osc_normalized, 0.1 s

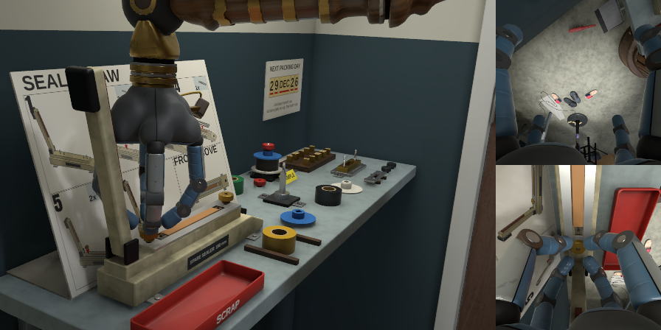R 588 90 100, 1 5 -100, -53 85 4, 30, tips 0 -25 177, 24 0 177, 0 24 177, -24 0 177. L 678 409 284, 0 0 -100, 0 -100 0, 195, tips 0 110 179, 110 0 179, 0 -110 179, -110 0 179. Base. Camera 270 694 365, 28 -92 -26, -95 -30 5

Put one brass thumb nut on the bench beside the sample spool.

[0.001, 0.003, -0.028, 0.000, 0.000, 0.000, 0.64, 0.000, 0.000, 0.000, 0.000, 0.000, 0.000, 0.000, 0.000, 0.000, 0.000, 0.000, 0.000, 0.002, 0.001, -0.002, 0.000, 0.000, 0.000, -1.00, 0.000, 0.000, 0.000, 0.000, 0.000, 0.000, 0.000, 0.000, 0.000, 0.000, 0.000, 0.000, 0.000, 0.000, 0.000]
